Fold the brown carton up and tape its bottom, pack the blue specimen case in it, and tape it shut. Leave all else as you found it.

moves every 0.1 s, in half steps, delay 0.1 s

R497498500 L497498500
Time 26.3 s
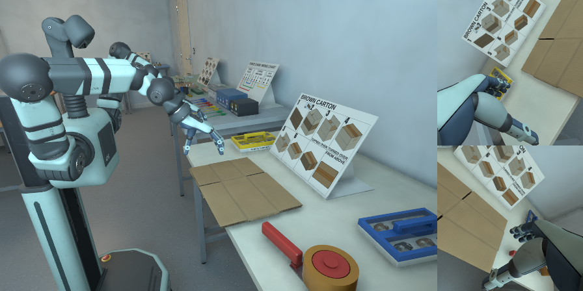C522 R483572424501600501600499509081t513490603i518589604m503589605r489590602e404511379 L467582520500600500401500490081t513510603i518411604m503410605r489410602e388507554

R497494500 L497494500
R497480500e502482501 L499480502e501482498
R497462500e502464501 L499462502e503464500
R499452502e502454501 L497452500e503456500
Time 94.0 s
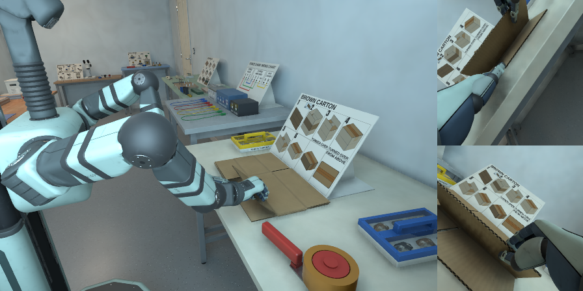C522 R522612422538580546577445532000t512532603i516542604m502542604r489541602e465534351 L484631452525597503404526489024t547413562i522381583m503371585r485379582e432530477

L499510502
L497512500i500499498
L497512500r500501501
Li501500499m501502502
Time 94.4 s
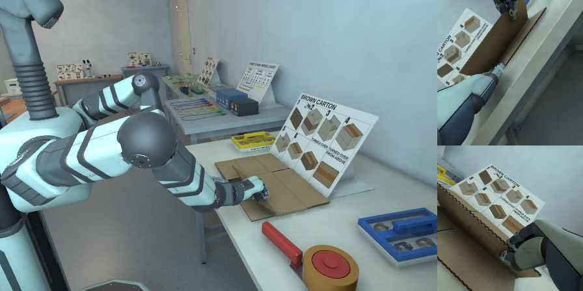C522 R522611422538580546577445532000t512531603i516542604m502542604r489541602e465534351 L485632452526596503404527489026t547413562i522380582m503370584r485378581e432531476

L496508502i501500499m501503503r500501502
Li501500499m501503504
Li501500498m500502503
L499498502500500500500i500500498m500503504
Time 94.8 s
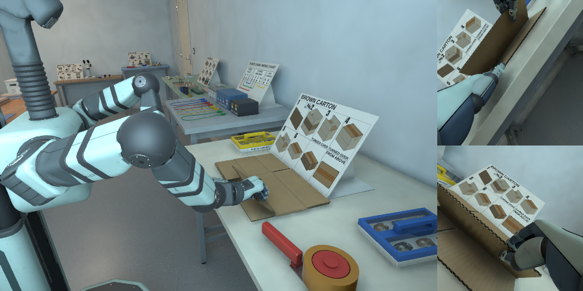C522 R522612422538580546577445532000t512532603i516542604m502542604r489541602e465534351 L485632452528596503405528489026t547413562i522379582m504370583r485377581e433532476

L497498500499500504500i500500498
L497498500499500507500i500500497r500501501
L499492502499502507500m500503503
L503490505499502507500i500499497
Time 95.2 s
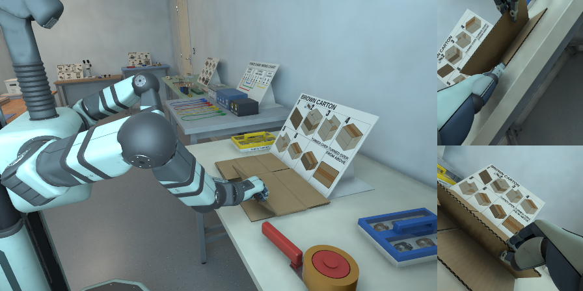C522 R522612422538580546577445532000t512532603i516542604m502542604r489541602e465534351 L485632452527596503404527489025t547413562i522379582m504370585r485378582e432531476

L511492509499504504500i500500501m500503503
L515498513
L512506511
L506510508500502500500i500500501
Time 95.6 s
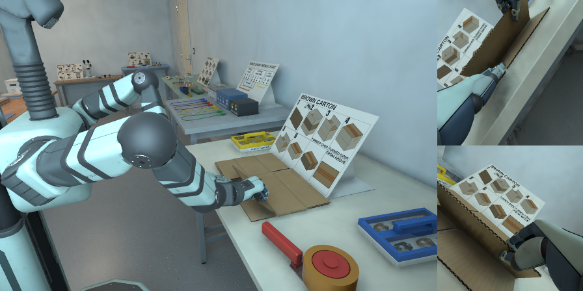C522 R522612422538580546577445532000t512532603i516542604m502542604r489541602e465534351 L487630454524597502403524491024t547413562i523379581m504372587r485379582e431529479

Rt500526487m501495498r501496498 L502514504
L499516502500500503500
L497514500i500501501m499503504
L497514500i500502502
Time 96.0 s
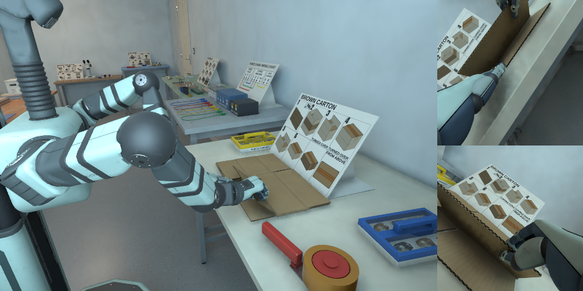C522 R522611422538580546577445532000t512532603i516543604m503543604r489541602e465534351 L488632455526597503404526492026t547413562i523379581m504370584r485377581e432531480

Li500502502
Li500502501m499505506
Lr500503503
Li500502502m499506507
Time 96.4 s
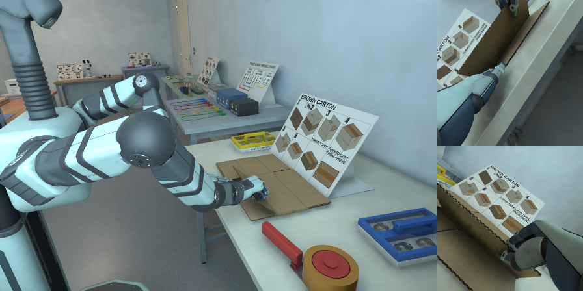C522 R522611422538580546577445532000t512532603i516543604m503543604r489541602e465534351 L488632455527596503404527492027t547413562i522378580m504369583r485377580e432532479

L496510502i500503504r500503504
R497500500 L494510500i500504505m499507508
R496500499500502500500 L491510498i500502503
R493500496 L486510495m499508509
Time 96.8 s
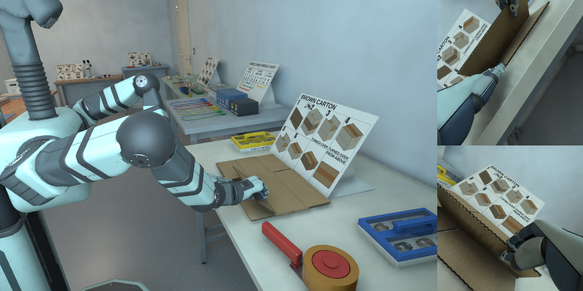C522 R522611422538580546577445532000t512532603i516543604m503543604r489541602e465534351 L488632455527596503404527492027t547413562i522379580m504369583r485377580e432532479

R491500495502502501500 L481510494499502507500i500503503r500503503
R490500494502502501500 L480510493i500504504
R490498496 L478510491m499509510
R490498496499504502500 L478510491r501505505
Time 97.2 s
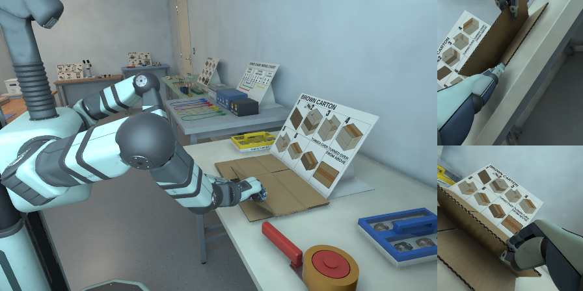C522 R520612421539580545578445531000t512532603i516542604m503543604r489541602e465534350 L486632454527596503404527492027t547413562i522379580m503369583r485377580e432532479

R491500495 L480510493499502507500i500503504m500510510r501505506
R491500495 L480510493i500504504m500510510
R491500495502502501500t500526487m501493497 L480510493i500504505m500510511r501505506
R493500496 L480510493m500511511
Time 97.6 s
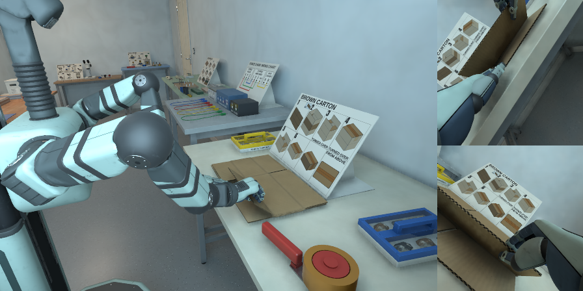C522 R518611420540580544578445530000t512531603i516542604m503543605r489542602e465534349 L484632452527596502404527493026t547413562i522379581m503370584r485378581e432531478

R494502498500502500500 Li500504505m500511511
L487512497r501505505
L489512498i500503504m500511511
hold
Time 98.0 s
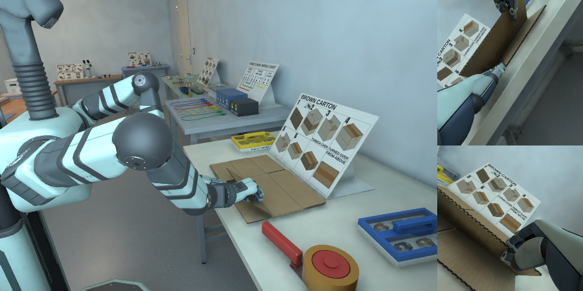C522 R518612420540580544578445529000t511531603i516542604m502543605r489542602e465534349 L483632452527596503404527493025t547413562i523380582m503370585r485378582e432531477

Li500504504m500512511
Li500506506
hold
L489514498i500503503
